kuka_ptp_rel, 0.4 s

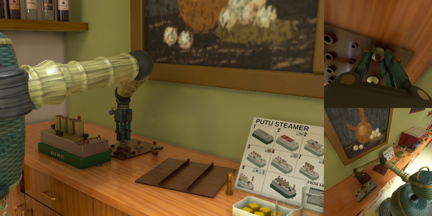R joints 97 -1 62 66 -70 -68 -30, 828 200 42, -1 0 -100, 100 2 -1, 28. Torso joints 726. Base. Camera -324 -1175 536, 71 68 -19, 69 -72 1

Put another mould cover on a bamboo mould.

PTP_REL {A1 -0.05, A2 -0.01, A3 0.00, A4 -0.09, A5 0.01, A6 -0.02, A7 -0.07}
GRIP(7.4)
